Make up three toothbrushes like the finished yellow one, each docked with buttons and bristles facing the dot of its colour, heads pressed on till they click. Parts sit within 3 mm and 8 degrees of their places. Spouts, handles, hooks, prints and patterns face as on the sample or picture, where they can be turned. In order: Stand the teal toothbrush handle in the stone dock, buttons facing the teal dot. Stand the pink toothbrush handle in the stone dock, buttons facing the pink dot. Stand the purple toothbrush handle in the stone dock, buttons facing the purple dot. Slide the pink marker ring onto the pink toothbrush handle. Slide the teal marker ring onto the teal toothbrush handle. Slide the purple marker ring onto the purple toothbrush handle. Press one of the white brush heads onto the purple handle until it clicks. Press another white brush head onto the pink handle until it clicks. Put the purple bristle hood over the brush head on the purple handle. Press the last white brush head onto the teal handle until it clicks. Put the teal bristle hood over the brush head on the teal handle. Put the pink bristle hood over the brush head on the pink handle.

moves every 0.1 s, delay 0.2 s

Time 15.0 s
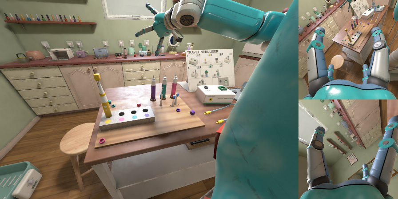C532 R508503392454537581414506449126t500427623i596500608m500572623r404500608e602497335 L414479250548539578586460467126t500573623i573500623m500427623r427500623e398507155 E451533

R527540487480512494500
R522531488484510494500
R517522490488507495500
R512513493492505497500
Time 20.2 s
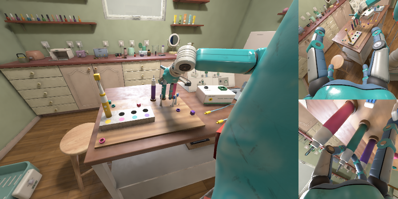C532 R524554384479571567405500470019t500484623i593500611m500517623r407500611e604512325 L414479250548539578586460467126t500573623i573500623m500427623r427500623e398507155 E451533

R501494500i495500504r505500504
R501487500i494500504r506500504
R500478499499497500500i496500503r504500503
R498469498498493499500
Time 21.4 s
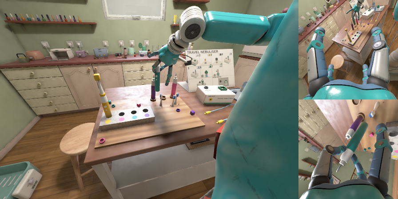C532 R511532370459577549424501435018t500485623i579500620m500516623r419500620e605495334 L414479250548539578586461467126t500573623i573500623m500427623r427500623e398507155 E451533

R471504469500481502500
R471506469501482503500
R473508470502483503500
R475510472502484503500e487519499
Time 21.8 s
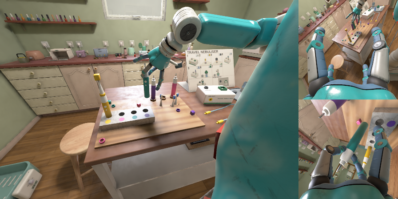C532 R497534356445576535446499416018t500485623i576500621m500516623r422500621e600497337 L414479250548539578586460467126t500573623i573500623m500427623r427500623e398507155 E451533

R480511477502486503500
R486513484501489503500
R492513490501492503500
R497511495501496502500
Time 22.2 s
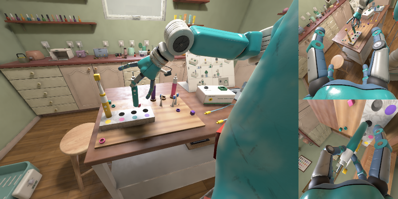C532 R486540344434572522468500405018t500485623i576500622m500516623r422500621e594506336 L414479250548539578586461467126t500573623i573500623m500427623r427500623e398507155 E451533

R499507498501498501500
R500502500500499500500
R501499500
hold
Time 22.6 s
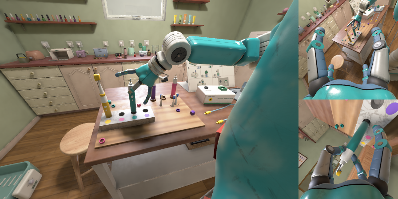C532 R485544342432571520473500404018t500485623i576500622m500516623r422500621e594508335 L414479250548539578586460467126t500573623i573500623m500427623r427500623e398507155 E451533

hold
hold
hold
hold
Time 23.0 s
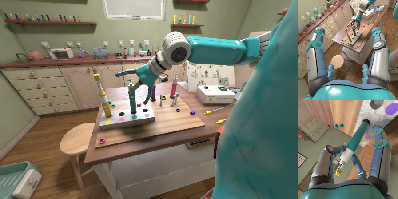C532 R485544342432571520473500404018t500485623i576500622m500516623r422500621e594508335 L414479250548539578586460467126t500573623i573500623m500427623r427500623e398507155 E451533

R500500500
R500502500
R500504500500499500500
R500503499
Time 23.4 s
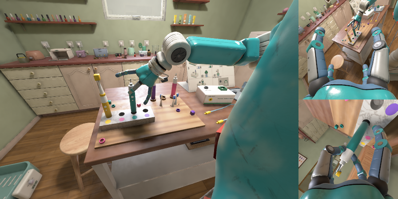C532 R485544342432571520472500404018t500485623i576500622m500516623r422500621e594508335 L414479250548539578586460467126t500573623i573500623m500427623r427500623e398507155 E451533

R500501499
R501501499
R501501500
hold
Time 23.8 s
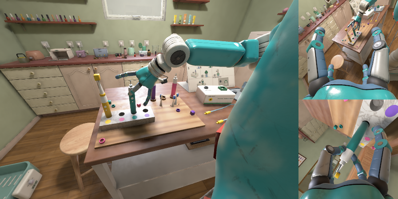C532 R485546342432571519473500404018t500485623i576500622m500516623r422500621e594508335 L414479250548539578586460467126t500573623i573500623m500427623r427500623e398507155 E451533

R500500499
R500502499
R501503500
R501504500
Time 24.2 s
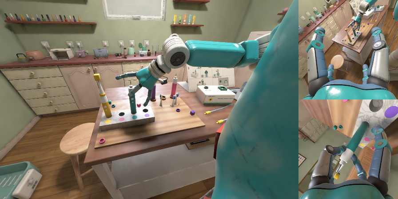C532 R485547342432571519473500404018t500485623i576500622m500516623r422500621e594509335 L414479250548539578586460467126t500573623i573500623m500427623r427500623e398507155 E451533

R500504499
R500504499
R501504500
R501504500
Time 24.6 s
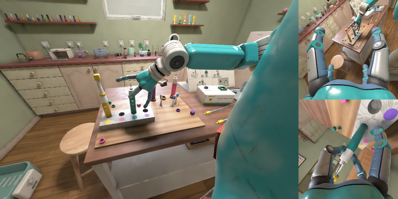C532 R485550342432571519473500404018t500485623i576500622m500516623r422500621e594510334 L414479250548539578586460467126t500573623i573500623m500427623r427500623e398507155 E451533

R501504499
R501504499
hold
hold
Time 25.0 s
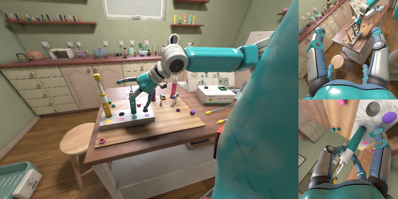C532 R485552342432571519473500404018t500485623i576500622m500516623r422500621e594511333 L414479250548539578586460467126t500573623i573500623m500427623r427500623e398507155 E451533

R500499500
hold
hold
hold
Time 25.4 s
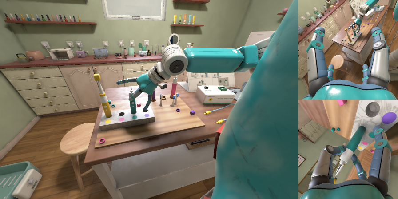C532 R485552342432571519473500404018t500485623i576500622m500516623r422500621e594511333 L414479250548539578586460467126t500573623i573500623m500427623r427500623e398507155 E451533

hold
hold
Rt500509495m500486493
Rt500502499m500497499
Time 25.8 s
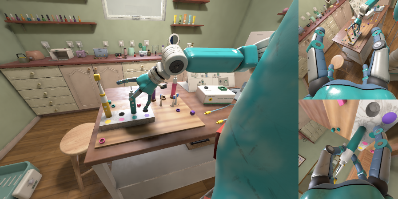C532 R485552342432571519473500404018t500485623i576500622m500516623r422500621e594511333 L414479250548539578586460467126t500573623i573500623m500427623r427500623e398507155 E451533

Rt500499500m500501500
Rt500498500m500503500
Rt500496500m500503500
Rt500493500i504500498m500506500r497500498
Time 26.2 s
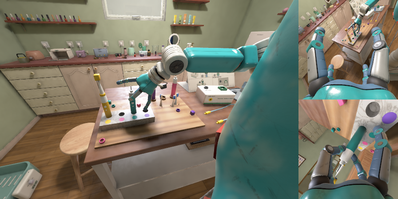C532 R485552342432571519473500404021t500483623i576500622m500518623r422500621e594511333 L414479250548539578586461467126t500573623i573500623m500427623r427500623e398507155 E451533

Ri510500495m500506500r490500494
Ri512500494m500504500r489500493
Ri514500491r489500493
Rt500499500i512500492m500501500r492500494
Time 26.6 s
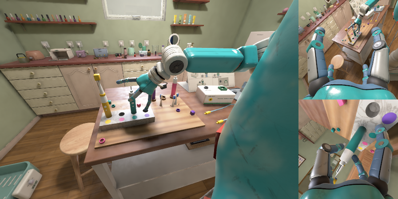C532 R485552342432571519473500404034t500476623i583500618m500524623r415500617e594511333 L414479250548539578586460467126t500573623i573500623m500427623r427500623e398507155 E451533

R501495500i509500493r493500494
R501488500
R500480500
R500469500
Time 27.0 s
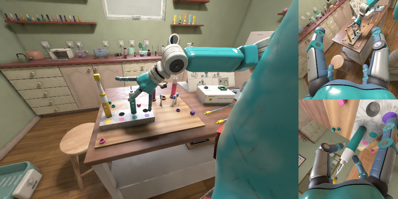C532 R485550342432571519473500404035t500475623i595500610m500525623r408500612e594510334 L414479250548539578586460467126t500573623i573500623m500427623r427500623e398507155 E451533

R501465500498503499500i501500499r494500495
R504470502494508497500
R507478505491512495500t500498500m500502500
R511485509490514495500r498500498
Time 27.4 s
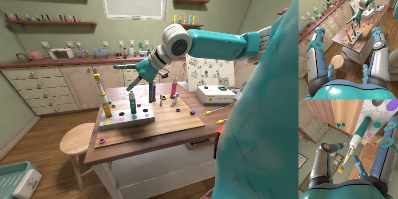C532 R486537343435573520468497405036t500475623i596500609m500525623r405500610e593503338 L414479250548539578586461467126t500573623i573500623m500427623r427500623e398507155 E451533

R513489512490514495500
R515493513491514495500
R516495513492515495500e502495501
R516497513492516495500r498500498e502498500
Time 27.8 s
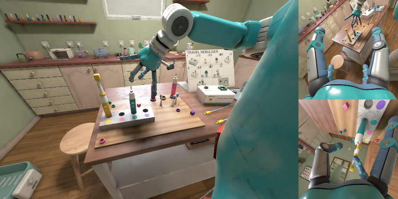C532 R491532348445581521448487416039t500474623i596500608m500526623r405500610e592499341 L414479250548539578586460467126t500573623i573500623m500427623r427500623e398507155 E451533

R516498513492516495500
R516499514493516495500
R516499514494516495500
R516499513494516495500
